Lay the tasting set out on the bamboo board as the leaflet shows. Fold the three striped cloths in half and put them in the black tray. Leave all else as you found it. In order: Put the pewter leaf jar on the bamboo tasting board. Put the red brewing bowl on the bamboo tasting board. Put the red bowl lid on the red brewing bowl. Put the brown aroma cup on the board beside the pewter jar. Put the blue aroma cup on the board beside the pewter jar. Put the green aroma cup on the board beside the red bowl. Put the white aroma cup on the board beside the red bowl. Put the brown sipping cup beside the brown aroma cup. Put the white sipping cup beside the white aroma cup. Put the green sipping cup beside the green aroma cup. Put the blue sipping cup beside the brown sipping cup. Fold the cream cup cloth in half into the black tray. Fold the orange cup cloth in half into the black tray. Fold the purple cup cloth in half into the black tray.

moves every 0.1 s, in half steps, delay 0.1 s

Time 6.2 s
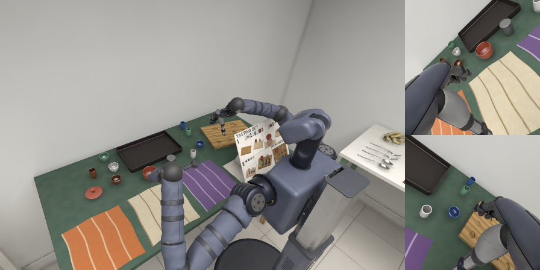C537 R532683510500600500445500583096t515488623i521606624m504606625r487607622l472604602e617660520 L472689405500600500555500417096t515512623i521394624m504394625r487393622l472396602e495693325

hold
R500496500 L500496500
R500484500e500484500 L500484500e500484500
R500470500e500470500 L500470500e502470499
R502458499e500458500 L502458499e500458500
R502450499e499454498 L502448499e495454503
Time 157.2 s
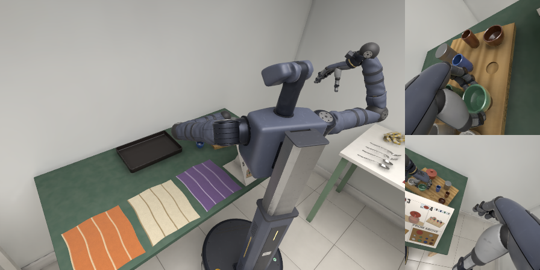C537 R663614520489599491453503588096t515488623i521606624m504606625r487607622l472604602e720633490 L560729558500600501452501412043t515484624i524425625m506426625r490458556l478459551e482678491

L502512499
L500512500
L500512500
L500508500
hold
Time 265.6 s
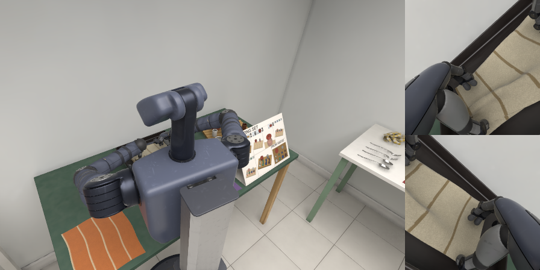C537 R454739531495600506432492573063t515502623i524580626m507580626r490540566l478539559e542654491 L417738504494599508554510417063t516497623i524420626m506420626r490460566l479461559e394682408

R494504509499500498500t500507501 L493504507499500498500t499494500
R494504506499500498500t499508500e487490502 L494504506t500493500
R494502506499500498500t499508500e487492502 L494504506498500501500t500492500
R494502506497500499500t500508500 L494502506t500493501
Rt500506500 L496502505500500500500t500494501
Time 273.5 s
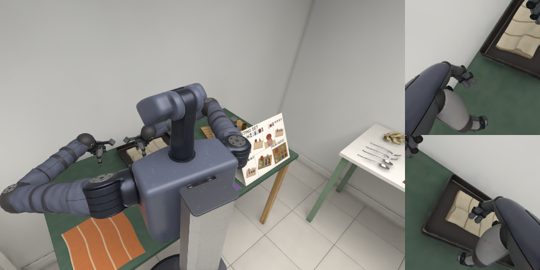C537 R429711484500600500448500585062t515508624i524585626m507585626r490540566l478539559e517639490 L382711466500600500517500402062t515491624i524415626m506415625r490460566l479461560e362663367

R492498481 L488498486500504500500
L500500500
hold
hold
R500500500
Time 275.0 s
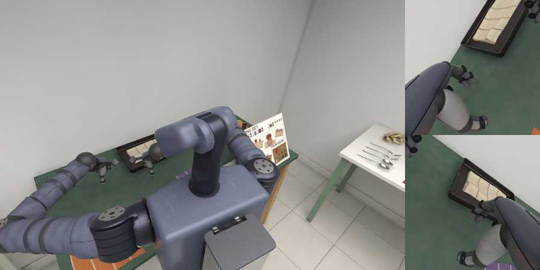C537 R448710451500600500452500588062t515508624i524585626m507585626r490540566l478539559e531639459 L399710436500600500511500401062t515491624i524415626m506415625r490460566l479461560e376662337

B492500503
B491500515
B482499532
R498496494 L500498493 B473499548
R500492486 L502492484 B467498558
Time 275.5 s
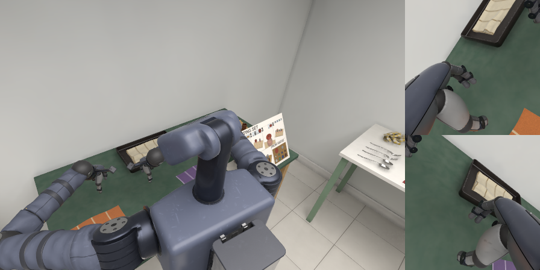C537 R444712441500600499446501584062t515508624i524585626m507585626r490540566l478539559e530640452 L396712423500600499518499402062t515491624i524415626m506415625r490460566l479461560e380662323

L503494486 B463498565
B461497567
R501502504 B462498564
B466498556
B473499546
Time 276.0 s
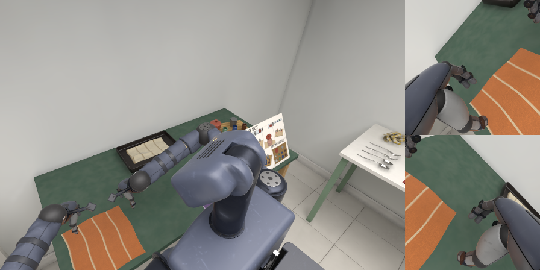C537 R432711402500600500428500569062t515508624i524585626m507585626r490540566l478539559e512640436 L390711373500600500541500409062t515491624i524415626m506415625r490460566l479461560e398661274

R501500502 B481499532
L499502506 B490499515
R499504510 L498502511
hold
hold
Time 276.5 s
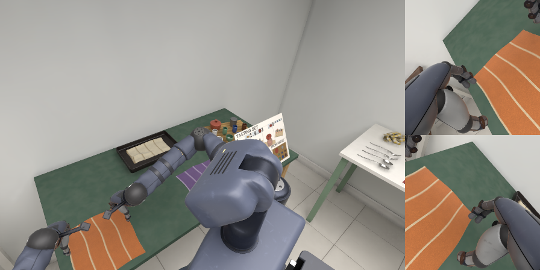C537 R431711390500600500422500563062t515508624i524585626m507585626r490540566l478539559e507640427 L391711357500600500548500412062t515491624i524415626m506415625r490460566l479461560e410662255

hold
hold
hold
hold
R501528504500506500500 L499528503500494500500 B500500500
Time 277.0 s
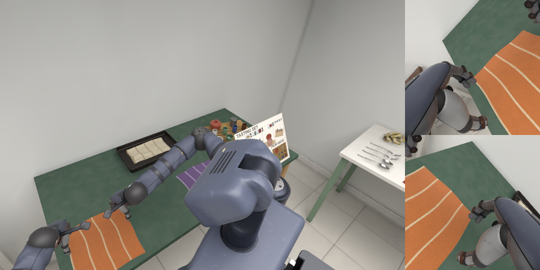C537 R431711390500600500422500563062t515508624i524585626m507585626r490540566l478539559e507639428 L391711357500600500548500412062t515491624i524415626m506415625r490460566l479461560e409662255

R501556504500512500500 L499556503500490500500
R501568502499514498500 L499568503499488498500
R501566504499516498500 L498566504499486498500
R501566504498516501500 L499566506498486501500
R501564504498514501500 L501566504498488501500
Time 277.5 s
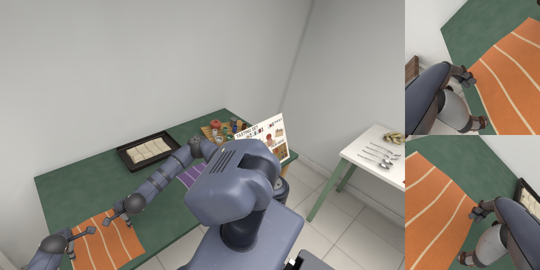C537 R431726391501600499430501572062t515508624i524585626m507585626r490540566l478539559e505648425 L391726358501600499557499418062t515491624i524415626m506415625r490460566l479461560e411668258

R501562502500508500500 L499562503
R500556500 L500556500500498500500
R502538499 L500538500
R500518500 L500518500
R500508500 L500508500
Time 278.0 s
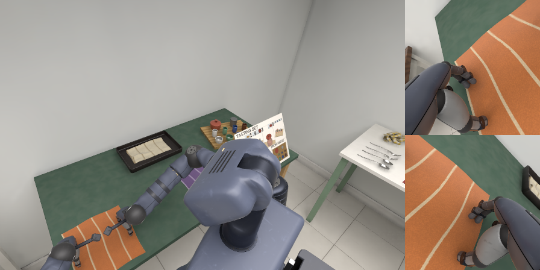C537 R431740391501600499434501575062t515508624i524585626m507585626r490540566l478539559e503657421 L391740359501600499560498420062t515491624i524415626m506415625r490460566l479461560e413675261

R502510499 L502508499
Rm500501500 L502508499
hold
hold
R503508498t500508500i500492500m500492501 L502508499t500491500i500508500m500508500
R505508497t500512500i500489500m500488501 L505508497t500488500i500512500m500512500
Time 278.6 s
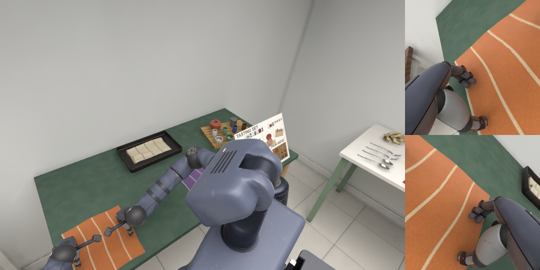C537 R431740391500600500434500575062t515508624i524586626m506585625r490540566l478539559e503658421 L391741359500600500560500420062t515491624i523415626m506415625r490460566l479461560e414676261

R506508494t500512500i500489500m500492501 L506508494t500488500m500512500
R509508492t500510500m500501500 L506508491t500490500i500511500m500511500
R509510489t500503500i500494500 L506508491t501486498i499508499m500505499r500500498l500500499e498494497
R508510490t500503500 L506508491t503472492i499517496m500511496r500500497l500500497
R509508492t501505499i499496499m500494499r500500499 L506508491t504462485i498525494m499517493
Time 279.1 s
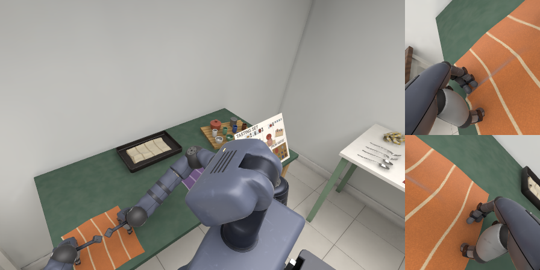C537 R432740391500600500434500575042t515523624i524571626m507588626r490540566l478539559e503658421 L392740358500600500560500420032t515474624i523424626m506429624r490460565l479461559e414675260

R508508490t502520495i498490498m499485498r500500497l501500498 L504506492t503474489i498520495m499515495r500500497l501500497
R508508490t503532488i498484495m499477496 L504502492t498522507i501493503m501492504r500500502l500500502
R509506492t503531486i498483494m499477495r500500497l501500497 L503502491t496534510i501488503m501487506r500500502l500500502
R507504493t498482505i501509502m500499502r500500499l501500500 L503502493t497531508i502487503m501485506
Rt498473509i502515504m501501504r500500502l500500502 Lt499509501i501489502m501490503r500500501l500500501
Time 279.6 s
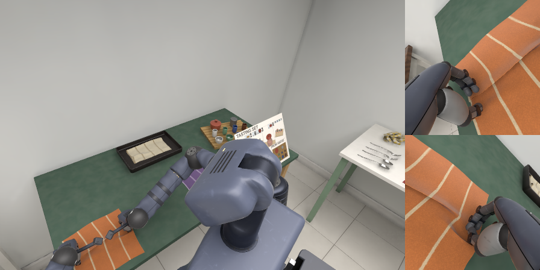C537 R433741389500600500434501575000t517551615i522558622m506566621r490540563l479540557e503659421 L393741356501600499560499420026t515474624i523434625m506432625r490460565l479461559e414675258

Ri502516503l500500502 Lt500502500m501493502
Ri502513502m500501502l500500502 Lt500498500i501494501m501494502
Rt500495500m500502501r500500501 Lt500498500i501494501
R498502501500500500500t500495500i501506501 L497502502m500495502
Rm500503501
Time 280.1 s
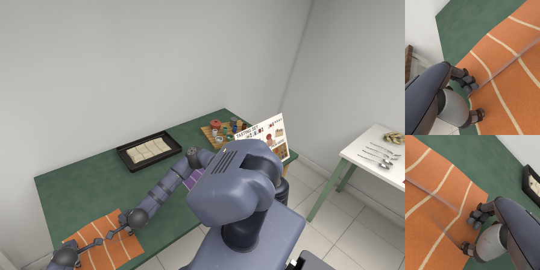C537 R433740388500600500434501575030t515525624i524572625m506569625r490540565l479539559e503658421 L393740356500600499560499420034t515478625i524429626m507429626r490460566l479461559e414674258

Rt500499501i501503501 L497504502500500500500t500499500i500497500m500496501
Rt500501501i501502501 L498504501i500499500
Rt500502500i501501500 Lm500497501
Ri500501500m500502501 Li500501500
R498506501501500502500i500501500 L501506502501500502500i500502500m500498501
R500508500505500504500i500499500 L503508501504500502500i500502500
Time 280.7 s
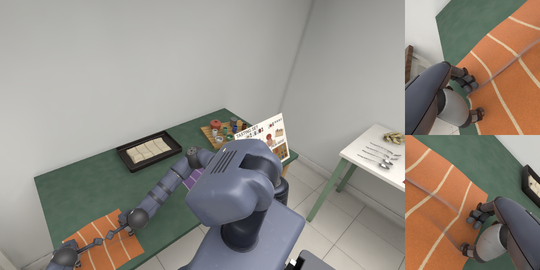C537 R433740388500600500434500575033t515523625i524573626m506570625r490540566l479539559e503658421 L393740356500600499560499420034t515477625i524426626m507428626r490460566l479461559e414674258

R502508499505500504500i500499500m501503501 Li500502500
Ri500498500 L502508499i500503499m500498500
Rt501501500i499497499m501501500 L500508500500500500500t501500500
Lm500499500
hold
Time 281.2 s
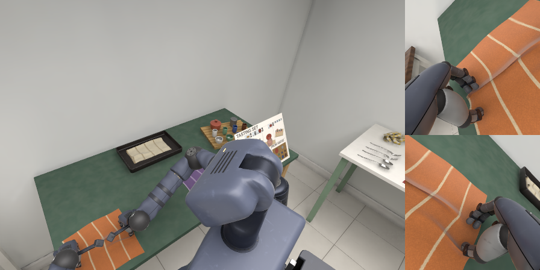C537 R434740388498600502434497575032t515524624i524571626m507571626r490540566l479539559e503659420 L394740356499600502561502420032t514476624i524430625m506428626r490460566l479461559e414675257

Rt501500500m500499499 Lm500501500
Rt501504500i500496500m499494499 L500508500t501496500i500504500m500506499
R500508500t500503500 L502508499
R502508499503500501500i500496500m500495500 L502508496i500504500m500506499
R503508498t501503500i500496500m500497500 L502508496501500502500t502495500i500504500m500505500
Rt501503500 L502508496t501499500i499500500m500500501
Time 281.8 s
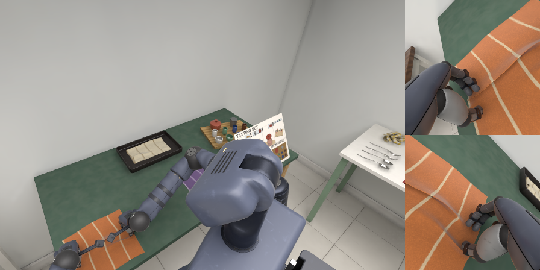C537 R434740387498600503434496575024t514526624i524567625m506565625r490540566l479539559e502659420 L394740355498600502561502420024t514473624i524434625m506434625r490460566l479461559e414675256

R502508499501500502500 L502508496t503484496i498507498m500507498r500500499l500500499
R502508499t500503501 L501508497502500499500t504471489i498514495m499513494r500500497l501500497
Rt502512497i499493498m500494498r500500499l500500499 Lt505469487i498516495m499515493
Rt503524492i498486496m499487495r500500497l500500497 Lt502484493i499510497m499509496r500500497l501499497
Rt504528489i498485495m499486494 Lt500493497i499507498m500506498r500500497
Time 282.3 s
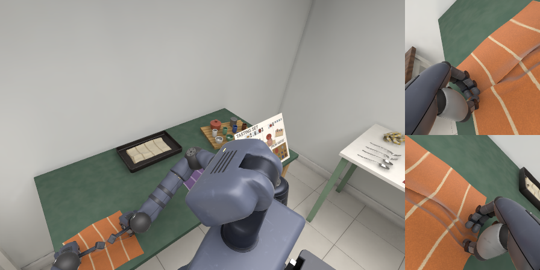C537 R435740387497600503434496575013t514532623i523561624m506560624r490540565l479539559e502659420 L395741355498600503560504420000t517455619i523442623m506442623r491460563l479461557e415675255

Rt502515494i499492497m500493497r500500497l501500497 Lt500497500i499505499m500504499l500500498
Rt501505499i500497500m500497500r500500497 Lt499501501i500503500m501502500r500500497l500500498
Rt500500501i500499501m500499501l500500498 Lt499504502i500502500m500501500l500500498
Rt500497502m500499501r500500497l500500498 Lt499505503i500501501m500500501r499499497l500499498
Rt499496502l500500498 Lt498505502m500499501r499499499
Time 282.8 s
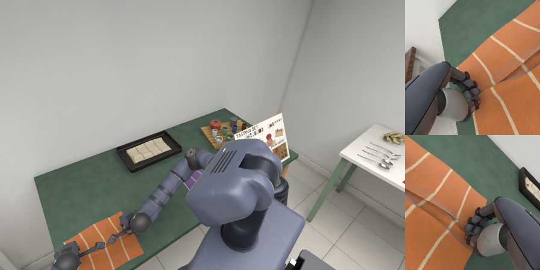C537 R434741387497600503434495575000t516542621i523555624m506556624r491540560l479540555e502659420 L395741355498600503560504420001t517458621i523442624m506442623r491460559l479460553e415675255

Rr499501498l500501498 Lr499498500l500499500
Rl500501499 Lm500500501r500499502l500500501
Rt499496502i501501501m500500501r499501500l500501501 Lt500502501r500500502l500501502
Rt500502499i500497499m500497499r500501502l500500502 Lt501494499i500503499m500503500r500500503l501501502
Rt501515494i499491497m499491496 Lt502481493i499509496m500508496r500500501
Rt503527485i497485493m499484491r500501500l501500500 Lt504470484i497516493m499515492r500499499l500500499
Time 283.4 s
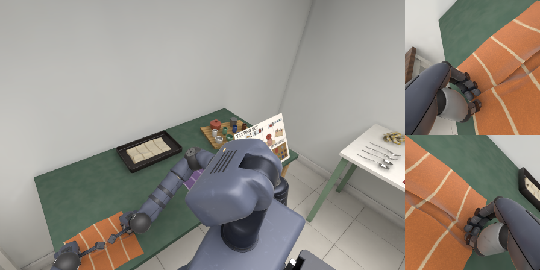C537 R434741387497600503434495575000t516541622i523554624m506555624r490541559l478541554e502659420 L395741355498600503560504420004t515462623i523443625m506443624r490459560l478460554e415675255

Rt504529484i497484493m499484491r500501498l500501498 Lt504469483i497516493m499516492r500499497l500499498
Rm500484491r500501497 L501506497i497516493
Rl500501498 Lr500499497l500499498
Rt503527485i494492496m500483491r500501498 Lt503471483i496517493m499514493
Ri494491496l500500499 Li496518493
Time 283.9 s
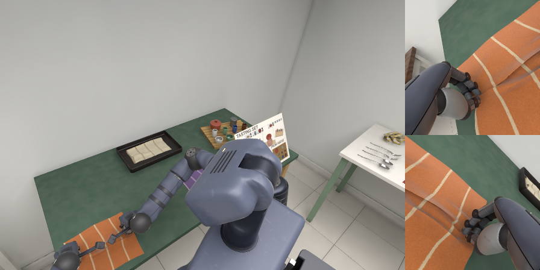C537 R434741387497600503434495575000t516545621i526547622m505553623r490543557l478542552e502659420 L395741355498600503560504420000t517456622i524445624m506447623r490458558l478459553e415675255

Ri495489495 Lt503470483i497518492l500500499
Ri497486493 Li498519492
Rt505527485 Lt504469482m498514492
R501502502m501483491 L499504498
R500496500 L496498498
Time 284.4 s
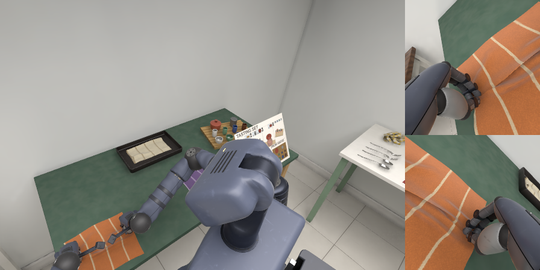C537 R434741387496600503434495575000t515546621i524548623m504553624r490543556l478542551e502659420 L395741355498600503560504420000t516456622i522446625m507449623r490457556l478459551e415675255

R500488500m500482491 L494492499
R498484501t504527484m500482490 L494486499t504469482i498518491
R499484503t504527484 L498482501
R499484503m498481490 L501482502
R498484501 L501484502t501468482i492516492
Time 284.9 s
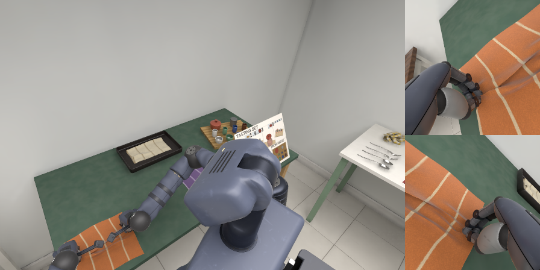C537 R434738387497600503434496575000t516546621i525548623m506553625r490543556l478542551e503657421 L394738355498600503561503420000t519456622i527447624m507452622r490457556l478459551e414674255

R498484501 L498484501i491516493m498509495
R500486500t504528484i494487494m498481489 L498486501
hold
Lt501469482i491518492
hold
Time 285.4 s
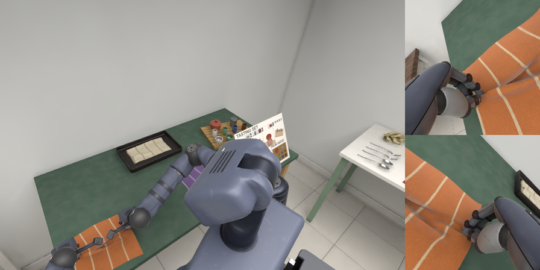C537 R434734387497600503434495575000t517548621i526548624m506553625r490543556l478542551e503655422 L394735355498600503561503420000t519454622i528446625m506455620r490457556l478459551e414673254

Lm499509495
hold
R500500500
hold
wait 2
R500484500 L500484500
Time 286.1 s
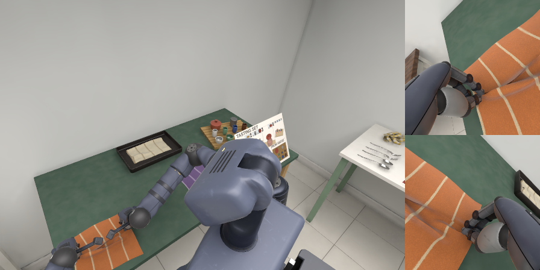C537 R434734388497600503434496575000t517548621i526548624m506553625r490543556l478542551e503655422 L394734355498600503560503420000t520454622i529447625m505456620r490457556l478459551e414673255

R501468502 L498468501
R499460503 L498460501
R498462501 L501462502
R498462501 L499462503
R501462502 L498462501
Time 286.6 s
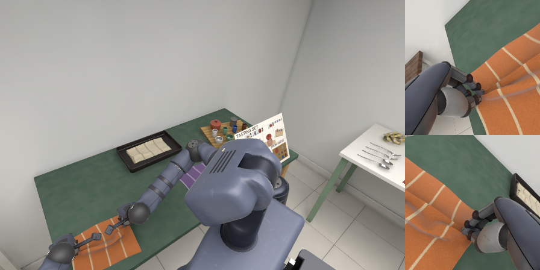C537 R434727388497600503434495575000t517548621i526548624m506553625r490543556l478542551e503651423 L394727355498600503560503420000t520454622i529447625m505456620r490457556l478459551e413670254

R499460503 L498460501
R498456504 L499456503
R498456504 L498456504e491478504
R498456504 L498456504
R498456504 L498456504
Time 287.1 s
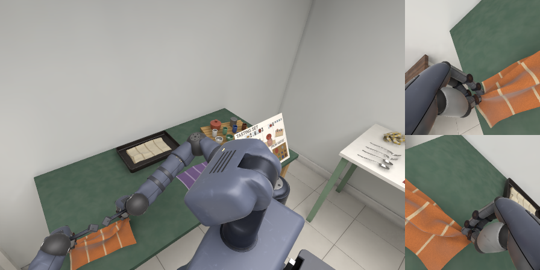C537 R433715389497600503434495575000t517548621i526548624m506553625r490543556l478542551e504644425 L393715356498600503560503420000t520454622i529447625m505456620r490457556l478459551e411665254

R498456504 L498456504
R498456504 L498454504
R498456504 L498456504
R498454504 L498456504
R499458503 L498458504
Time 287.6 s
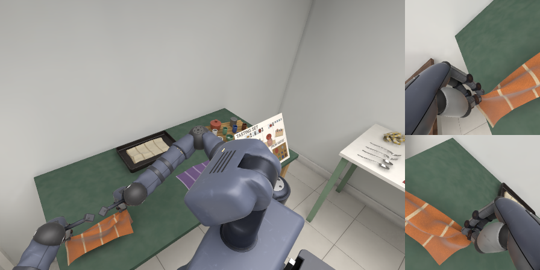C537 R433703390497600503434495575000t517548621i526548624m506553625r490543556l478542551e505637426 L393703357498600503560503420000t520454622i529447625m505456620r490457556l478459551e409661255

R498474501 L499474503
hold
hold
hold
hold
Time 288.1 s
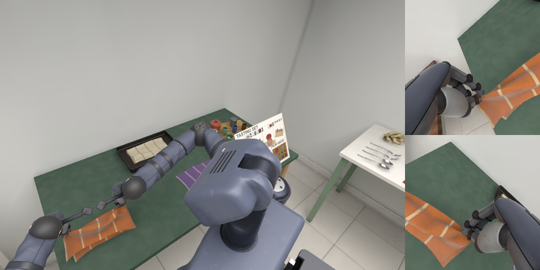C537 R432697390497600503434495575000t517548621i526548624m506553625r490543556l478542551e506633427 L392697358498600503560503420000t520454622i529447625m505456620r490457556l478459551e408659256

L502500499
hold
hold
hold
hold
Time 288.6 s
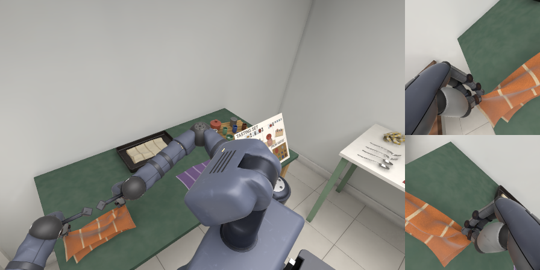C537 R432697390497600503434495575000t517548621i526548624m506553625r490543556l478542551e506633427 L393698357498600503560503420000t520454622i529447625m505456620r490457556l478459551e408659256

hold
hold
hold
hold
hold
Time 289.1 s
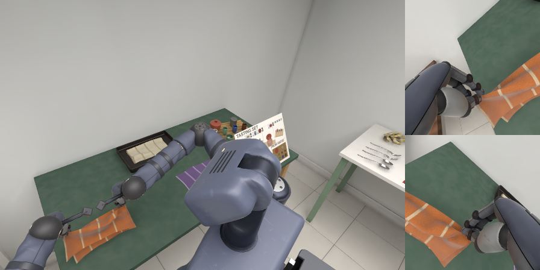C537 R432697390497600503434495575000t517548621i526548624m506553625r490543556l478542551e506633426 L392698357498600503560503420000t520454622i529447625m505456620r490457556l478459551e409659256

hold
hold
hold
hold
hold
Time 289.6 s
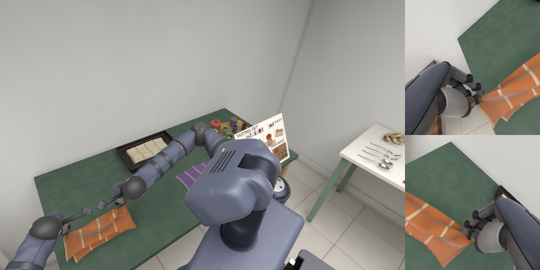C537 R432697390497600503434495575000t517549621i526548624m506553625r490543556l478542551e506633427 L392698357498600503560503420000t520454622i529447625m505456620r490457556l478459551e409659256

hold
R501500502 L501500502
R507498510500498500500 L509498506500498500500
R513498520500496500500 L519498514500496500500
R520498530500494500500 L528498524500494500500
R527498540500492500500 L537498530498492501500
R533498550500490500500 L546496537498490501500
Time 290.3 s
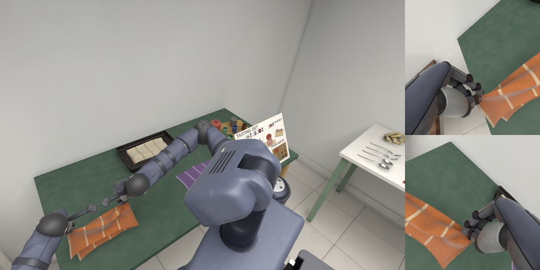C537 R435697394497600503432495573000t517549621i526548624m506553625r490543556l478542551e510633430 L396697360498600503563503422000t520454622i529447625m505456620r490457556l478459551e408661260

R538496557500488500500 L552496542500488500500e495510557
R543496560500486500500 L558496548500486500500e495506568
R545496564500486500500 L562494550500486500500e500514575
R544496566500486500500 L564496549500486500500e506516580
R543494568500486500500 L564496549500486500500e510512583
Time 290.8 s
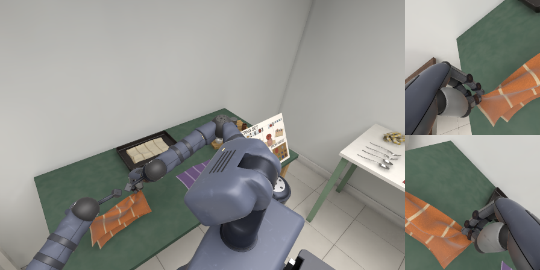C537 R445696409497600503424495565000t517549621i526548624m506553625r490543556l478542551e529631440 L411696372498600502571503430000t520454622i529447626m505456620r490457556l478459551e407664277

R543496565500486500500 L561496548500486500500e512508583
R542498563500488500500 L560496546500488500500
R538496557500488500500 L555496543498488501500
R533496550500490500500 L547498538500490500500
R529496543500492500500 L538498532500492500500
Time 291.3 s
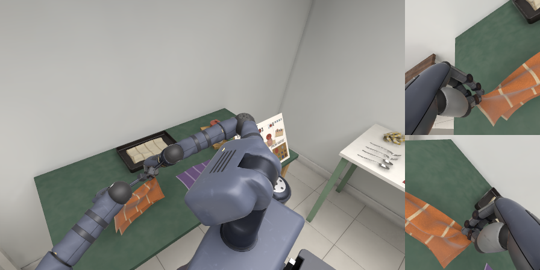C537 R457695427496600503416495555000t517549621i526548624m506553625r490543556l478542551e552631445 L427695385498600502579503439000t520454622i529447626m505456620r490457556l478459551e411666299

R523498535500492500500 L533498524500492500500
R517498525 L524498518
R512498518500498500500 L518498512500496500500
R506498508500498500500 L509498506
R501500502
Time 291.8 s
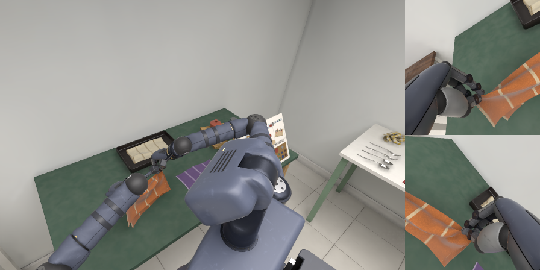C537 R463695436496600502413495550000t517549621i526548624m506553625r490543556l478542551e563632445 L435695391498600501583503445000t520454622i529447626m505456620r490457556l478459551e416667310

hold
hold
hold
hold
hold
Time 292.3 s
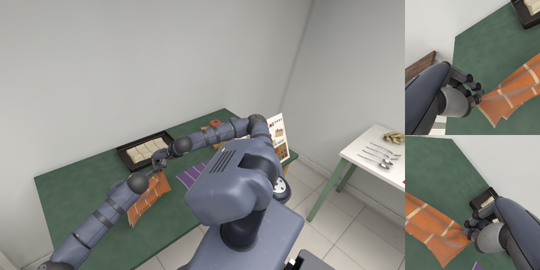C537 R463695436496600502413495550000t517549621i526548624m506553625r490543556l478542551e563632445 L436695392498600501583503445000t520454622i529447626m505456620r490457556l478459551e416667311

hold
hold
hold
hold
hold
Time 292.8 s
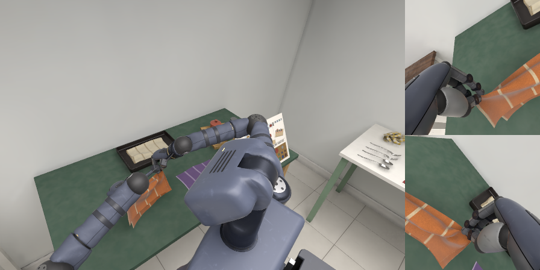C537 R463695436496600502413495550000t517549621i526548624m506553625r490543556l478542551e563632445 L436695392498600501583503445000t520454622i529447626m505456620r490457556l478459551e416667311

hold
hold
B504500492
B513500478
R501502504 B523499461
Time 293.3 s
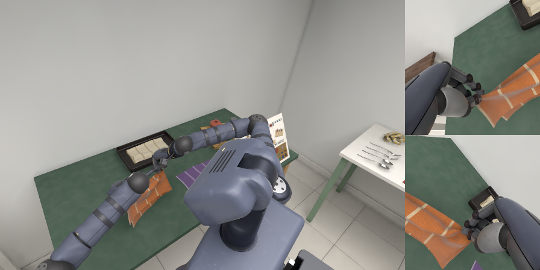C537 R464694438496600503414495551000t517549621i526548624m506553625r490543556l478542551e563632445 L436695394498600502582503443000t520454622i529447626m505456620r490457556l478459551e415667312

Ri493487494 L498504508 B531499448
R501504509 B537498439
Ri493485492 L501502504 B540498434
Rt504526484 B539498434
Rm499481488 B535498440
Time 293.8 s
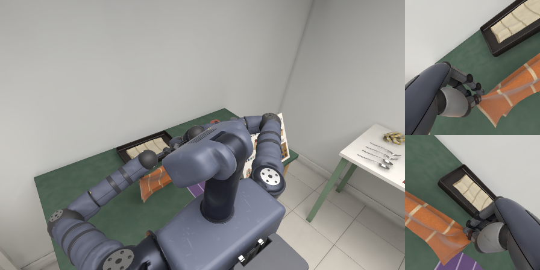C537 R481695464497600503427495568000t516549621i524550625m506552625r490543556l478542551e579632449 L444695428498600502568503427000t520453622i529447626m505456620r490457556l478459551e407667348

B530498449
B523499463
R499498496 B513499480
R497498495 B507500494
R497496492 L497496492 B513500502
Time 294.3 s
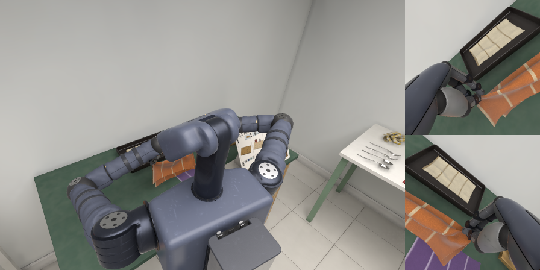C537 R495695480497600503438496578000t516549621i525549624m505552625r490543556l478542551e592632450 L454695449498600502557502418000t520453622i529447626m505456620r490457556l478459551e405667380

B528500504
B542500504
B551500505
B554500506
B551500506
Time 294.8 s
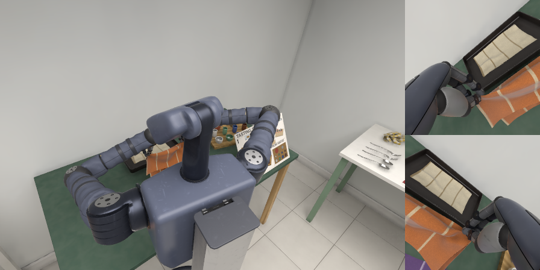C537 R484695497497600504437495577000t516549621i525549624m505552625r490543556l478542551e582632466 L442695466498600502558503419000t520453622i529447626m505456620r490457556l478459551e396667394

B543500505
B531500503
L504496495 B515500502
hold
hold
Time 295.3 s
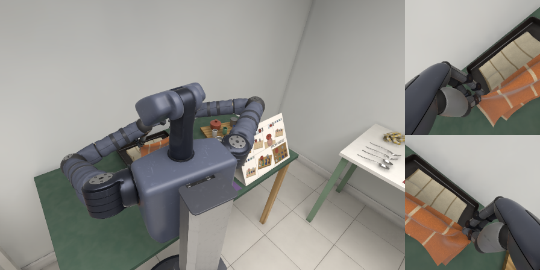C537 R473695512497600503436496576000t516549621i525549624m505552625r490543556l478542551e570632485 L432696480499600502559502420000t520453622i529447626m505456620r490457556l478459551e386667409

hold
hold
L496504505500500500500
hold
hold
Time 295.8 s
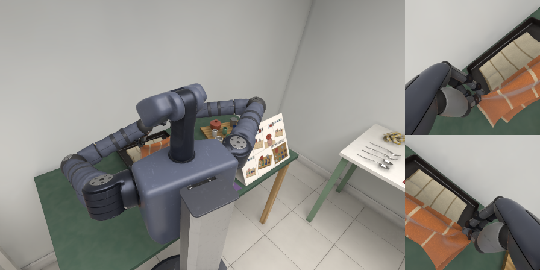C537 R473695511497600504436495576000t516549621i525549624m505552625r490543556l478542551e571632485 L432695479498600502559503419000t520453622i529447626m505456620r490457556l478459551e386667409

hold
hold
hold
hold
hold
